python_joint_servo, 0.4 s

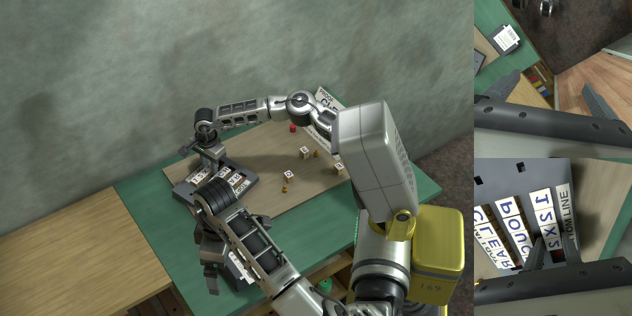R joints 93 37 -110 51 -76 77 -51, 579 -342 52, 0 1 -100, 89 -45 0, 31. L joints -21 144 55 82 139 -110 37, 372 233 448, 0 0 -100, 0 100 0, 110. Torso joints 382. Base. Camera 160 836 1453, 18 -65 -74, -97 -23 -4
right.servo_j([1.618, 0.640, -1.925, 0.892, -1.327, 1.342, -0.887])
right.gripper.move(0.031)
left.servo_j([-0.374, 2.514, 0.955, 1.426, 2.431, -1.918, 0.651])
left.gripper.move(0.110)
torso.move(0.382)
base.move(0.000, 0.000, 0.000)

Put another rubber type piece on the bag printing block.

right.servo_j([1.660, 0.653, -1.918, 0.911, -1.327, 1.383, -0.882])
